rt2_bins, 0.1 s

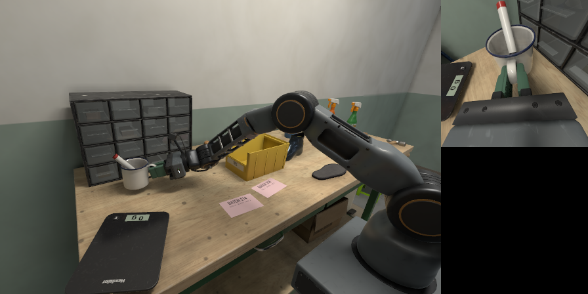R 645 365 967, 39 88 -26, 92 -40 0, 13. Camera 21 543 1317, 75 -55 -38, -57 -82 5

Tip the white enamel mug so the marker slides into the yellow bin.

0 126 128 135 128 128 128 252
